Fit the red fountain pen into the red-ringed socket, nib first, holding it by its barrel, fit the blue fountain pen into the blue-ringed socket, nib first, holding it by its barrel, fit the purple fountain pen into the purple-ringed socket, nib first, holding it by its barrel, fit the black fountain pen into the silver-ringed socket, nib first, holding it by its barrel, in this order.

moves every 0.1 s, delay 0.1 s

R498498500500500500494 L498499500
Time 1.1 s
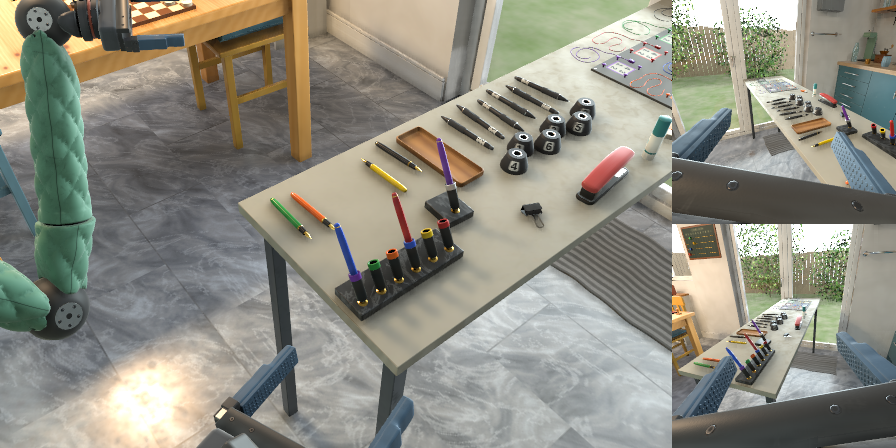C545 R503618323555507583583482447110e433728242 L433621500597507523521522405110e371721419

R499500506499500500500
R500502515496501500482
R502505527494501501500
R502508538492501501487
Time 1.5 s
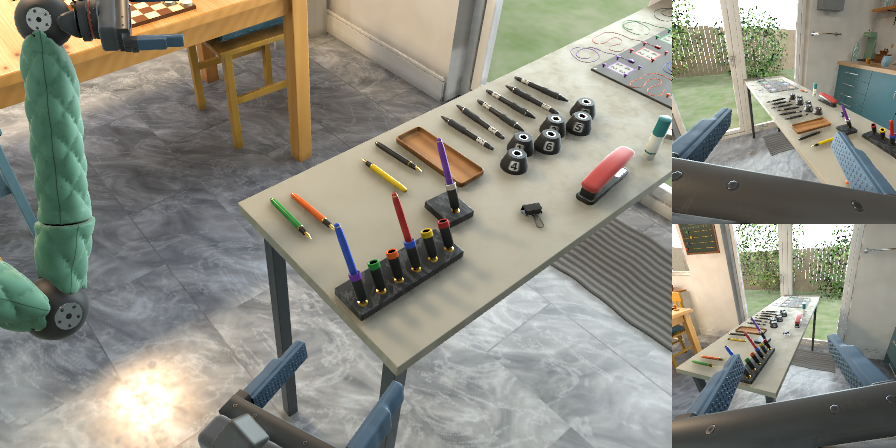C545 R504619327555510583583480447092e435727242 L433621500597507524521522405110e371721419

R503510547491501501500
R503510550491501501488
R503510552491501502500e530489525
R503510552491501502489
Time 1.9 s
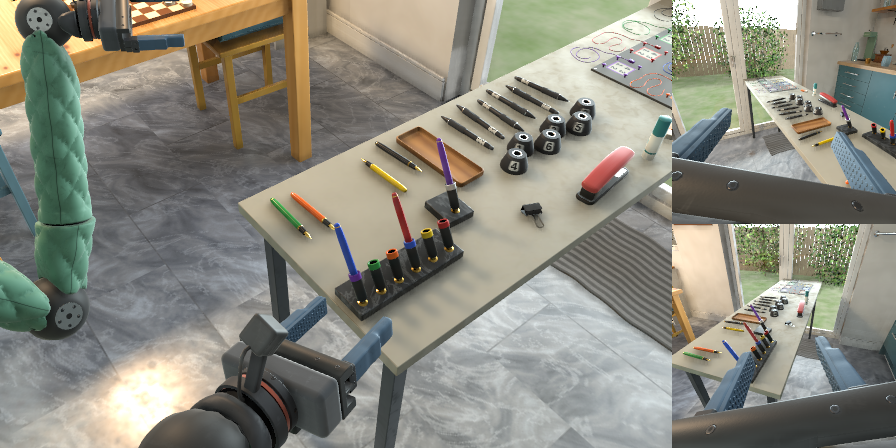C545 R506624346556521580582475449067e445722246 L433621500597507524521522405110e371721419

R502510552490501502500
R502509551489502502490
R502509552488502502500e532482539
R503510553487501502491e531482542
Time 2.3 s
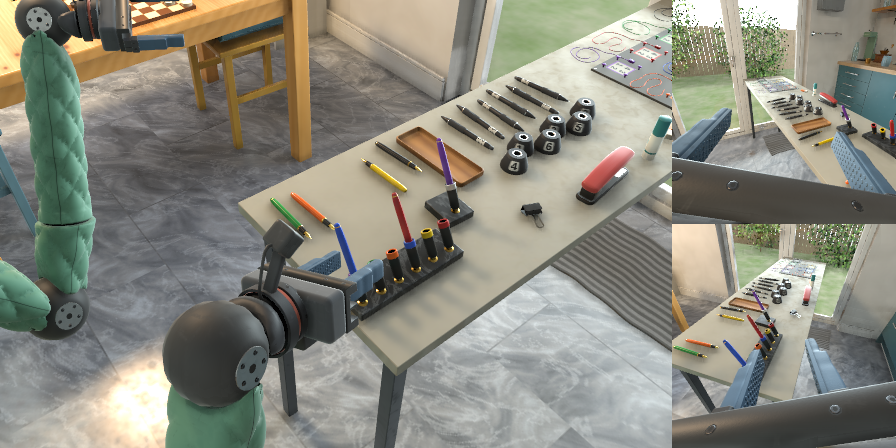C545 R507630371558536573582469451046e462714263 L433621500597507524522522405110e371721419

R503511551487501502500e527482543
R504511551486502502496e526481544 L499498500
R505512551486502502500e526477541
R506514550486502502500e533464524
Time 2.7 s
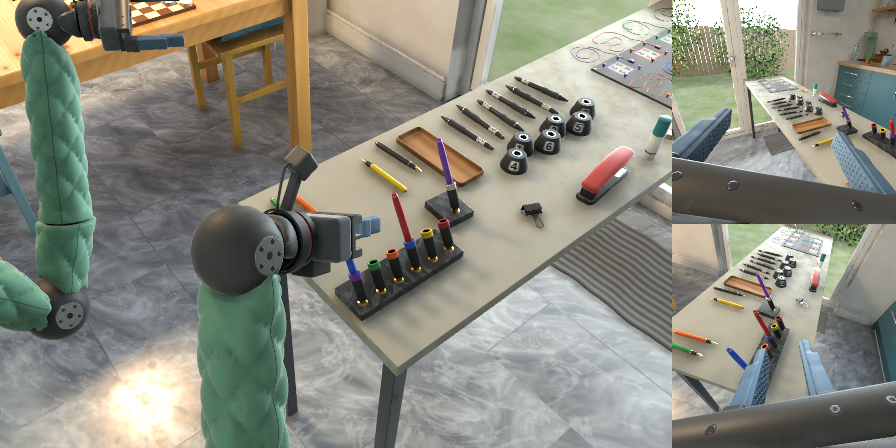C545 R509635390558549565581463455033e470708276 L433621500597507524522522405110e371721419

R507516548486501502500e539451510
R509517546486501503500e541443507
R510520544487501503500e536444511
R512522544487502503500e532445516
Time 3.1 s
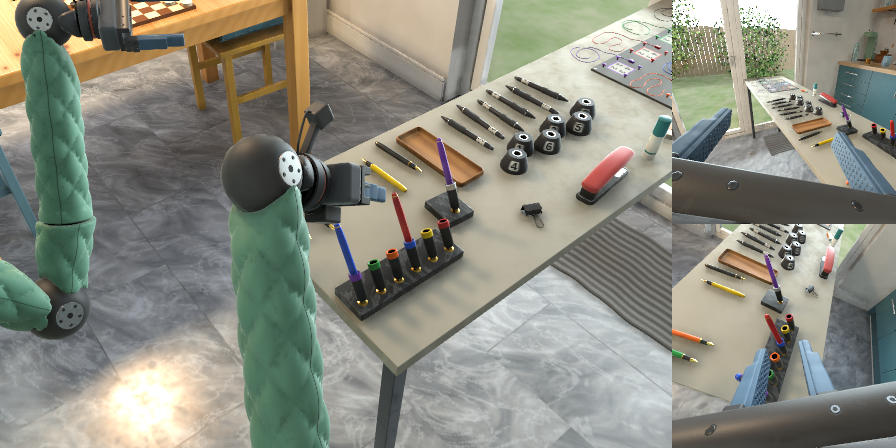C545 R513642410558563552581457461033e485689284 L433620500597507524522522405110e371721419

R514525541488502502500e525452519
R515526534490501502500e513472522
R513524523493500502500e503492519
R509519512
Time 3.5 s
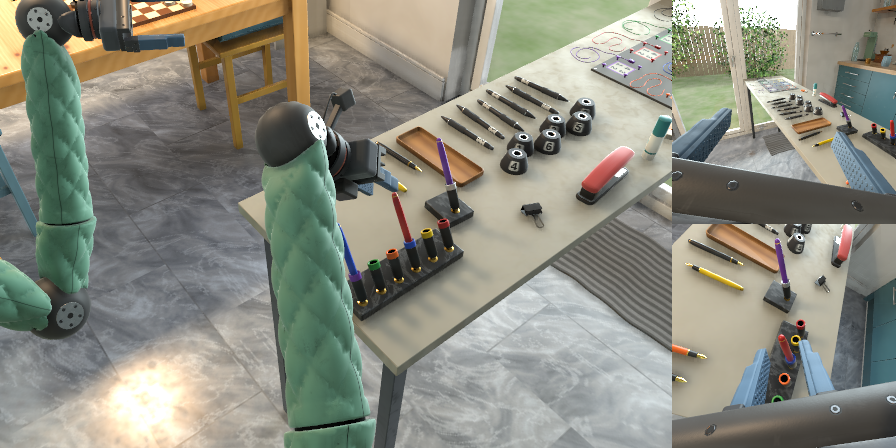C545 R519654426558572539582453467033e495670292 L433621500597507524521522405110e371721419

R506511505499500500500
hold
hold
hold
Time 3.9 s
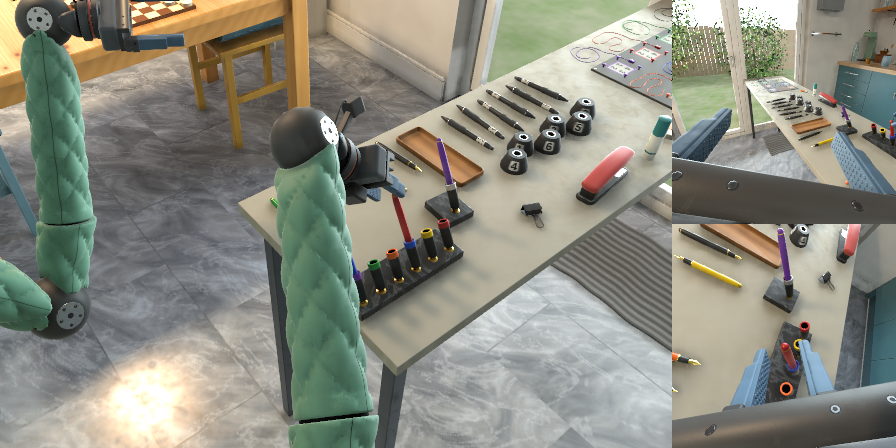C545 R522658428557573537582452468033e495671294 L433620500597507524521522405110e371721419

hold
R498498501
R497497500
hold
hold
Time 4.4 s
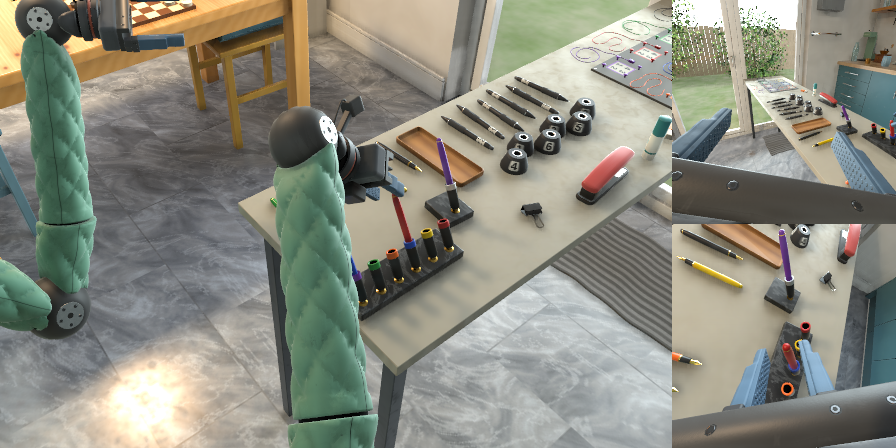C545 R521658428557573537582452468033e495671294 L433621500597507524521522405110e371721419

hold
R504505500
R509512499500500501500
R512518499
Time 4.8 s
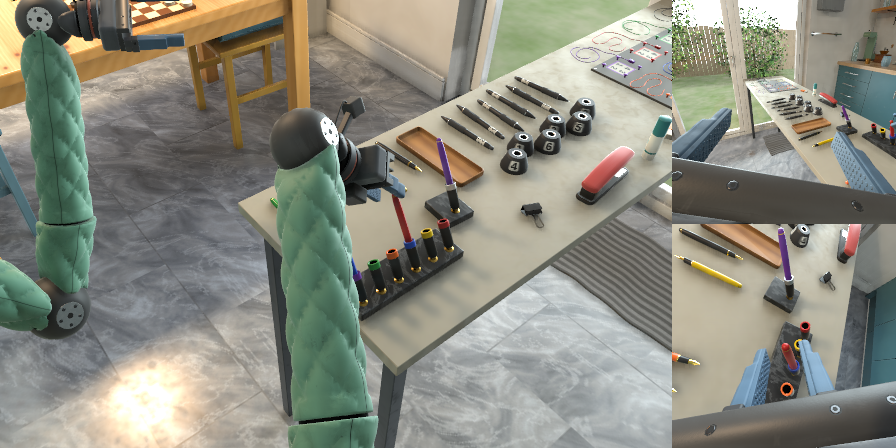C545 R522659428557573537582452468033e495671294 L433620500597507524521522405110e371721419

R511519499
R509517499
R506512499
R503506500
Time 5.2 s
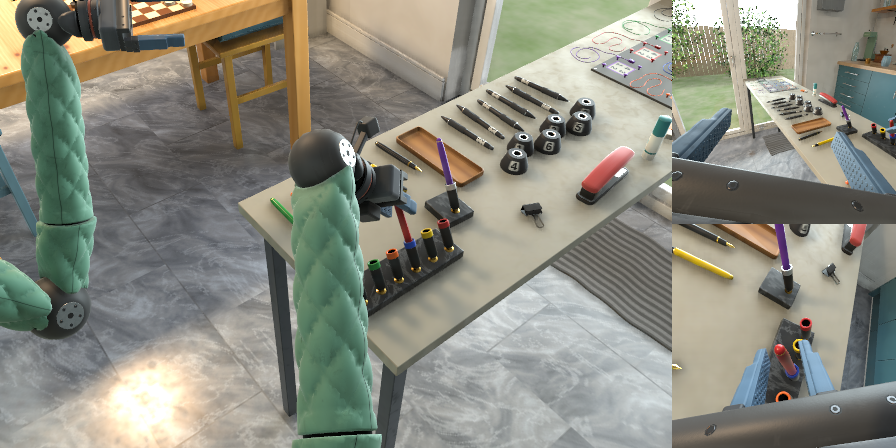C545 R527667427557574537582453468033e494673291 L433621500597507524521522405110e371721419

hold
hold
R499498500500500500474
hold
hold
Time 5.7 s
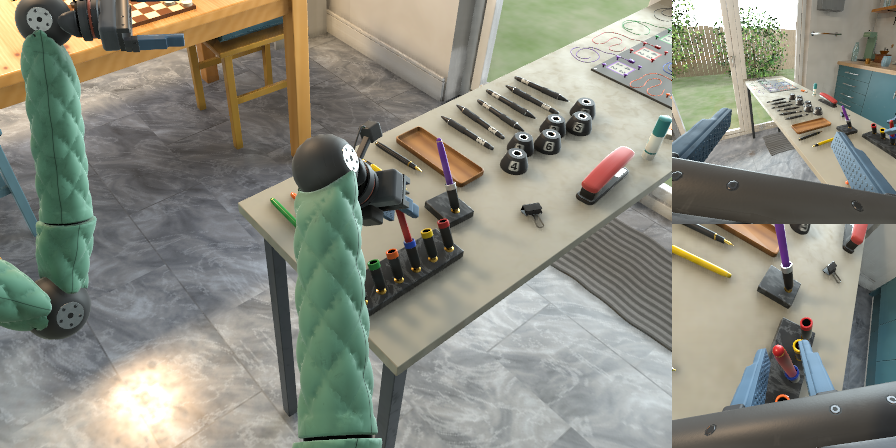C545 R528669427557574537582453468033e494674290 L433620500597507524521522405110e371721419

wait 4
R498498500500500500504
hold
hold
R499498500
hold
hold
R496490504
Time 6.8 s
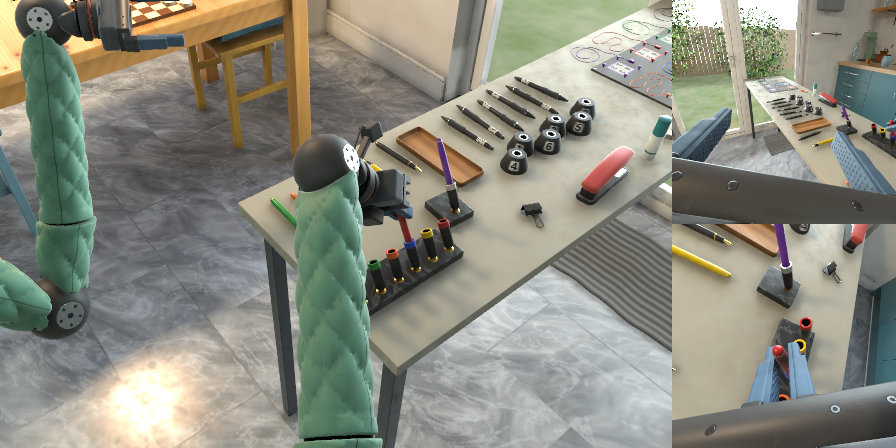C545 R528669427556574537582453468011e494674290 L433621500597507524521522405110e371721419

R492481508
R489473512
R489470515
R495467520501501499500 L498499500
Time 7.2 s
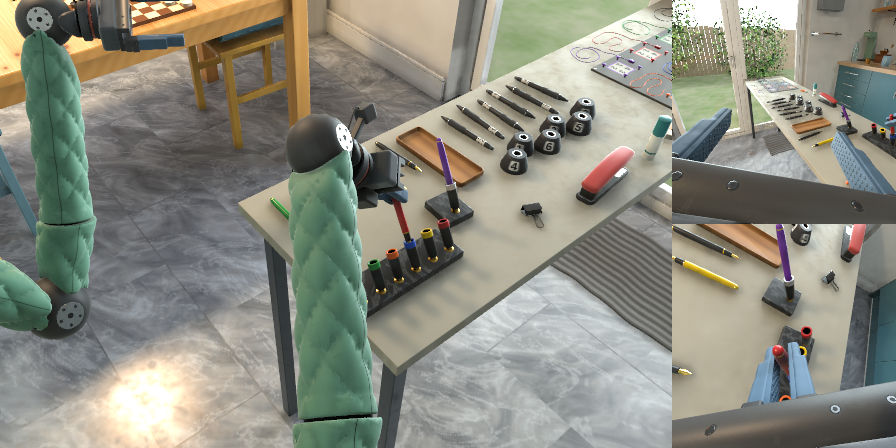C545 R525661431556574537582453468011e495672294 L433621500597507524521522405110e371721419

R503467525502502499500e506478531
R514475527502504499500e508472527
R524486524503504499500e505478523
R529502517503504499500e500494515
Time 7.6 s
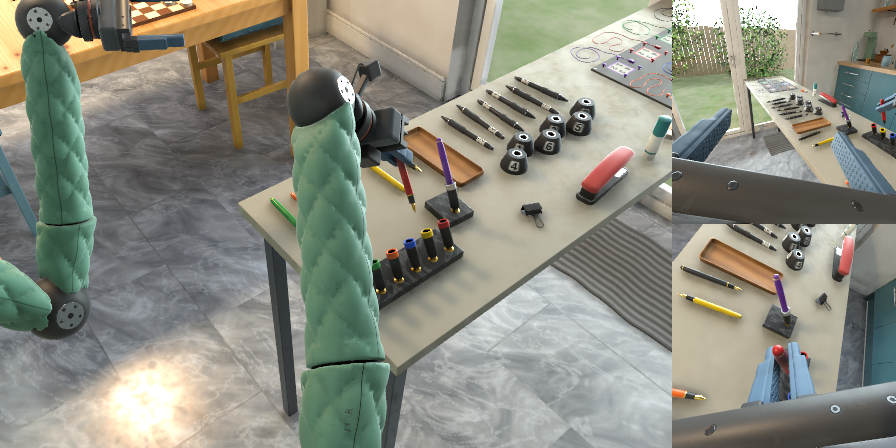C545 R529650441559572536580453463011e497662305 L433621500597507524521522405110e371721419

R529514508502503499500e496507507
R521518500e496510500
R511515495
R503509495
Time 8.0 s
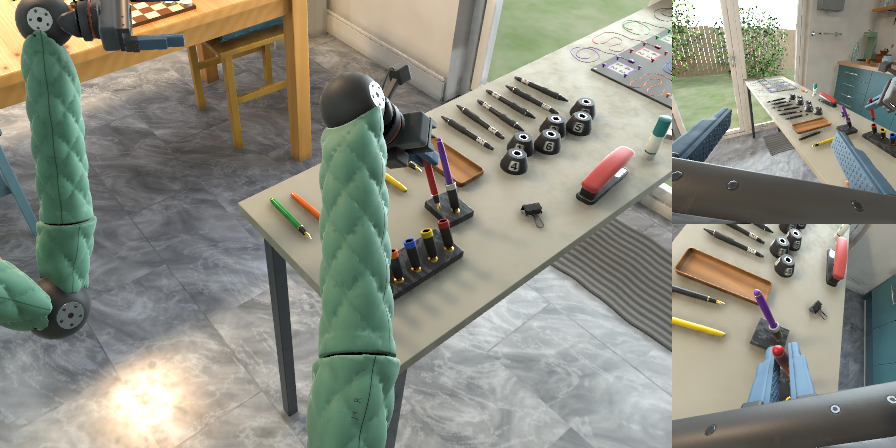C545 R540657444560571536579454459011e497662307 L433621500597507524521522405110e371721419

hold
hold
hold
R499499500
R500501499
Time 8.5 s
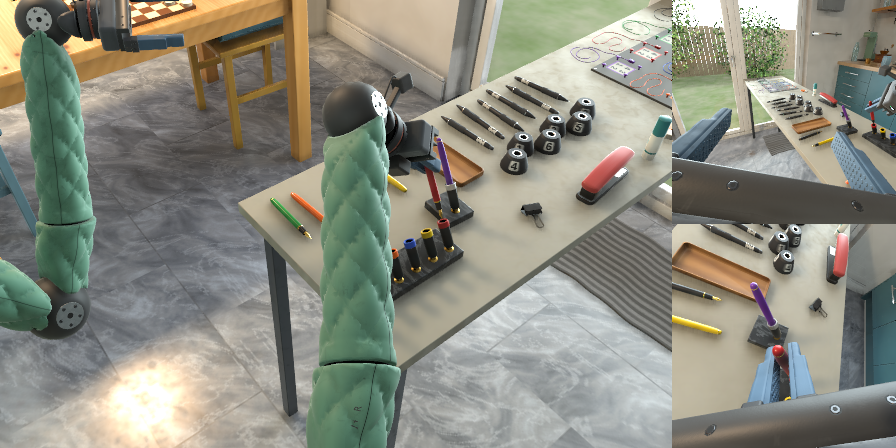C545 R540658443560571536579454459011e497663306 L433621500597507524521522405110e371721419

R500503498
R500503498
R500503498
R500504498
